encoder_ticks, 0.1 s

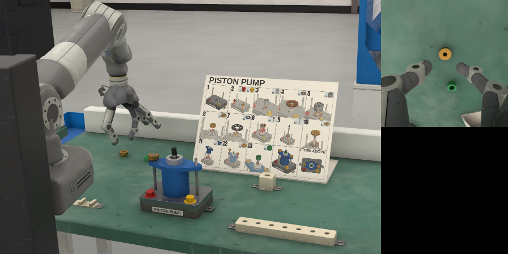R joints 7 67 29 55 -52 76 31, 780 78 73, -1 -1 -100, 84 -54 -1, 42, tips 0 -34 176, 30 124 157, 0 31 178, -30 124 157. Torso joints 841. Base. Camera -1073 -658 745, 92 25 -31, 25 -97 -4
2128,2814,2383,2678,1456,2914,2401,42,0,-34,176,30,124,157,0,31,178,-30,124,157,841,0,0,2048

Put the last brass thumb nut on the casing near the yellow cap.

2123,2833,2379,2667,1458,2893,2411,43,0,-34,176,30,124,157,0,31,178,-30,124,157,841,0,0,2048
